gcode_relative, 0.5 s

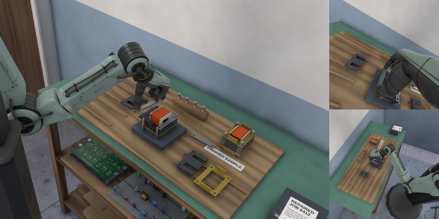R 247 -458 123, 12 9 -99, 58 -81 -1, 47, tips 20 11 149, 20 100 150, 8 54 76, -13 52 68. Base. Camera -632 -324 744, 79 -18 -59, -16 -98 9

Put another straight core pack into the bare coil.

G91 G1 X6.9 Y-0.3 Z-9.4 A0.0 B-0.1 C3.1 S31.2
